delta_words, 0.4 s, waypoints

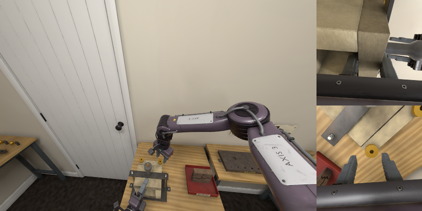R 20 602 388, -7 100 3, -73 -7 68, 44. L -65 678 288, 42 0 91, 0 -100 0, 32. Base. Camera 816, 0 51 86, 100 0 0

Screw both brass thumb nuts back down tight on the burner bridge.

R left 8 down 4 away 6 tipnear 1 ccw 6 tipright 4 L up 2 tipaway 0 close 17 B500500500
